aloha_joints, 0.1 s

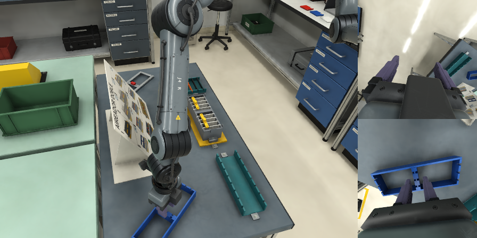R joints 39 67 -97 51 -34 16 60, 281 -675 909, 0 1 -100, -39 92 1, 30. L joints 25 -10 -42 88 22 -115 21, 461 -53 1154, 0 0 -100, 0 -100 0, 94. Torso joints 697. Base. Camera 625 -867 1631, -61 42 -67, 55 83 1
[0.435, -0.180, -0.727, 1.527, 0.391, -1.999, 0.372, 1.00, 0.678, 1.170, -1.689, 0.886, -0.593, 0.271, 1.053, 0.32, 0.697, 0.000, 0.000, 0.000]

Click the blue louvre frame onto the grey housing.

[0.435, -0.181, -0.727, 1.527, 0.391, -1.999, 0.372, 1.00, 0.677, 1.157, -1.691, 0.862, -0.591, 0.277, 1.048, 0.32, 0.697, 0.000, 0.000, 0.000]
